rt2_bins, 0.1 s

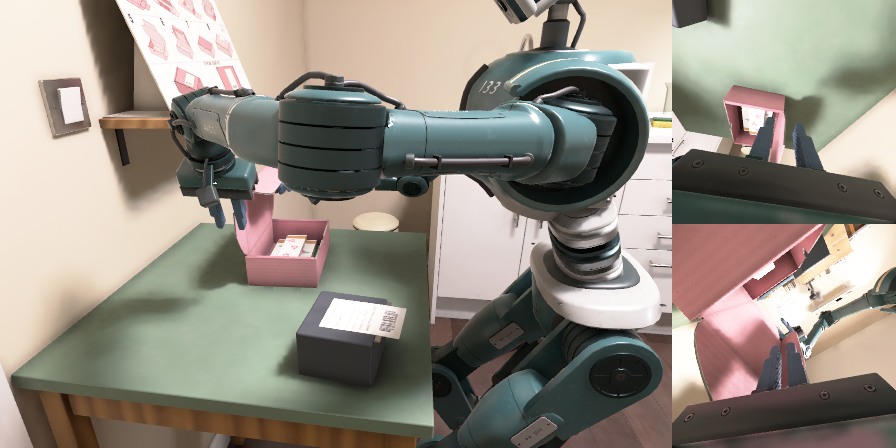R 528 -101 931, -13 99 0, -94 -12 33, 10. L 528 164 953, 9 -41 -91, 99 13 4, 27. Base. Camera 186 785 1217, 23 -90 -37, -97 -24 -2

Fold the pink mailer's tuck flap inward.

0 129 116 128 127 132 128 223 128 128 128 128 128 128 192 128 128 128
